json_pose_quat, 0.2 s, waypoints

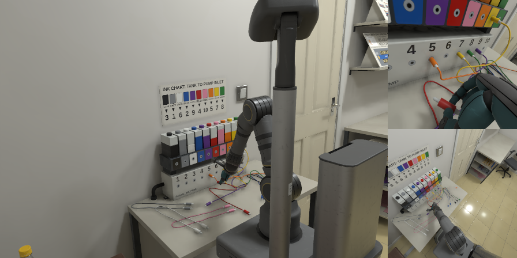R 474 -103 80, 32 32 -89, 49 -86 -14, 2, tips 15 28 91, 15 47 92, 5 37 53. Base. Camera -467 707 696, 79 -56 -26, -59 -81 -5
{"arm": {"position": [0.474, -0.103, 0.080], "rotation": [0.122, -0.944, -0.234, -0.199], "gripper": 0.002, "thumb": [0.015, 0.028, 0.091], "index": [0.015, 0.047, 0.092], "middle": [0.005, 0.037, 0.053]}, "base": [0.000, 0.000, 0.000]}

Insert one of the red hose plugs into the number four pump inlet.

{"arm": {"position": [0.530, -0.094, 0.069], "rotation": [0.024, -0.951, -0.038, -0.307], "gripper": 0.000, "thumb": [0.018, 0.049, 0.077], "index": [0.020, 0.028, 0.077]}}
